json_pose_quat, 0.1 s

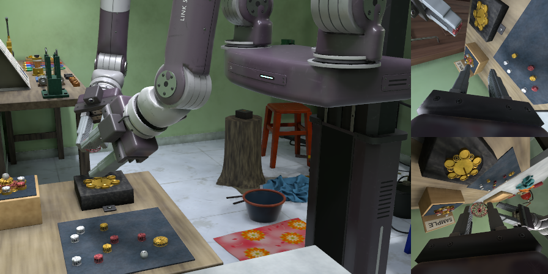R 491 -24 924, 35 75 -56, -81 55 22, 36. L 511 122 938, 47 -64 -61, -10 65 -75, 42. Base. Camera 631 869 1180, -38 -88 -27, -92 40 0
{"right": {"position": [0.491, -0.024, 0.924], "rotation": [0.358, -0.367, 0.804, 0.301], "gripper": 0.036}, "left": {"position": [0.511, 0.122, 0.938], "rotation": [0.202, -0.144, 0.885, -0.393], "gripper": 0.042}, "base": [0.000, 0.000, 0.000]}

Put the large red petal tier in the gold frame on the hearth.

{"right": {"position": [0.491, -0.027, 0.918], "rotation": [0.357, -0.335, 0.842, 0.228], "gripper": 0.033}, "left": {"position": [0.511, 0.138, 0.936], "rotation": [0.245, -0.141, 0.905, -0.319], "gripper": 0.039}}
